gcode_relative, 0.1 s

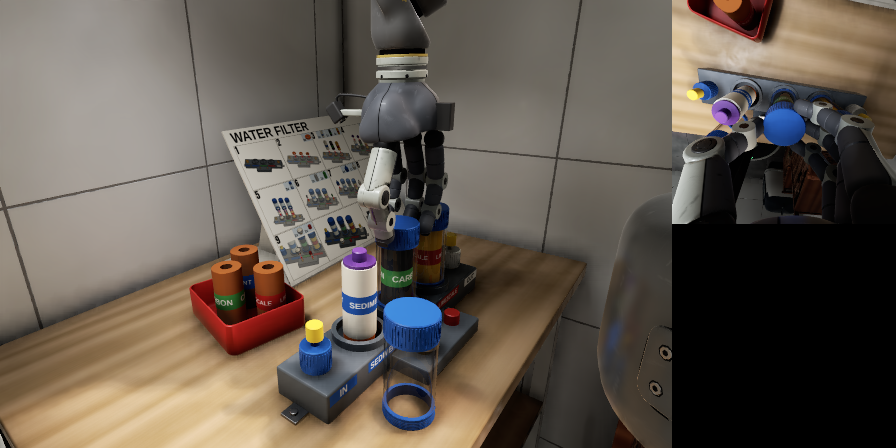R 520 73 893, 0 0 -100, 62 -78 0, 51, tips 0 -37 175, 30 21 177, 0 36 178, -30 20 177. Camera 41 310 1081, 90 -28 -34, -31 -95 -3

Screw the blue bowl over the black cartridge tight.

G91 G1 X0.0 Y0.0 Z0.0 A0.0 B0.0 C-3.8 S35.7
